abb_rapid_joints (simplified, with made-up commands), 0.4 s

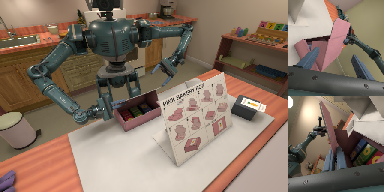R joints 73 37 -103 75 6 64 -70, 472 -37 962, -20 98 -1, 65 13 -75, 6. L joints 106 89 -124 130 -34 18 -25, 399 188 1019, 46 -81 -35, -45 -55 70, 85. Torso joints 399. Base. Camera 1026 -99 1426, -75 24 -61, 31 95 -1
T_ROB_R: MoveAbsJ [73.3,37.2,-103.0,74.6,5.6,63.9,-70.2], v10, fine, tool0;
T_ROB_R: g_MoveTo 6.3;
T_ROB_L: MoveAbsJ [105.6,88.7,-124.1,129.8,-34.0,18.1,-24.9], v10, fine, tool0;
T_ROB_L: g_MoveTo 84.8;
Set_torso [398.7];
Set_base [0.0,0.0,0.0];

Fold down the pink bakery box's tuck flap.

T_ROB_R: MoveAbsJ [72.9,36.8,-103.0,73.9,6.2,64.4,-69.2], v10, fine, tool0;
T_ROB_R: g_MoveTo 3.9;
T_ROB_L: MoveAbsJ [113.4,86.2,-123.2,133.5,-77.5,22.3,33.7], v80, fine, tool0;
Set_base [-0.1,-0.1,0.0];
